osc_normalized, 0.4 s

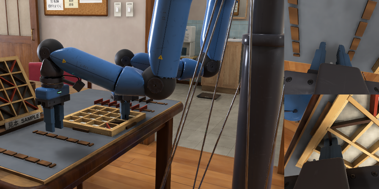R 363 0 752, 0 -1 -100, 71 71 0, 4. L 417 318 802, 0 0 -100, 1 -100 0, 26. Base. Camera -249 1004 1120, 46 -86 -23, -88 -47 1

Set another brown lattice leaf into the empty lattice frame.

[0.000, 0.000, 0.000, 0.000, 0.000, 0.000, 0.71, 0.000, 0.000, 0.000, 0.000, 0.000, 0.000, 0.45, 0.000, 0.000, 0.000]
